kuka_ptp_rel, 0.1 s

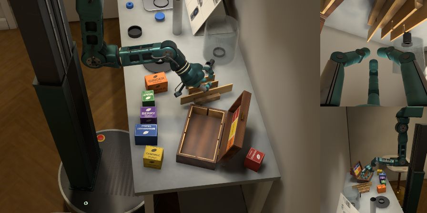R joints -7 -12 110 -22 -59 -79, 456 65 939, 55 44 -71, -35 89 27, 17, tips 0 -17 153, 15 8 152, -15 8 152. Torso joints 827. Base. Camera 407 -1086 2253, -7 60 -79, 99 11 -1

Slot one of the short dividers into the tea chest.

PTP_REL {A1 -2.10, A2 0.68, A3 -1.01, A4 -1.35, A5 1.72, A6 -5.66}
GRIP(17.3)
